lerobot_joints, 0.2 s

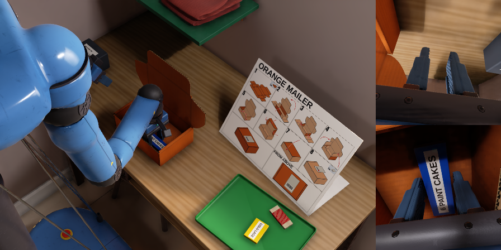R joints -27 6 82 0 -88 -64, 430 -35 19, 0 0 -100, -100 -2 0, 45. L joints -1 -20 122 -1 -72 2, 421 213 131, 50 1 -87, -2 100 0, 28. Torso joints 734. Base. Camera -182 -870 1381, 42 46 -78, 74 -68 0
{"right_j1.pos": -27.4, "right_j2.pos": 6.3, "right_j3.pos": 81.5, "right_j4.pos": -0.2, "right_j5.pos": -87.6, "right_j6.pos": -64.0, "right_grip.pos": 48, "left_j1.pos": -1.3, "left_j2.pos": -19.9, "left_j3.pos": 121.9, "left_j4.pos": -1.3, "left_j5.pos": -72.1, "left_j6.pos": 2.4, "left_grip.pos": 30, "t1.pos": 734.0, "forward.pos": 0.0, "left.pos": 0.0, "turn_left.pos": 0.0}

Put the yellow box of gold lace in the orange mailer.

{"right_j1.pos": -27.3, "right_j2.pos": 5.5, "right_j3.pos": 92.2, "right_j4.pos": -0.2, "right_j5.pos": -97.4, "right_j6.pos": -64.1, "right_grip.pos": 69, "left_j1.pos": -1.3, "left_j2.pos": -19.9, "left_j3.pos": 122.0, "left_j4.pos": -1.3, "left_j5.pos": -72.1, "left_j6.pos": 2.4, "left_grip.pos": 30, "t1.pos": 734.0, "forward.pos": -0.1, "left.pos": -0.1, "turn_left.pos": 0.0}
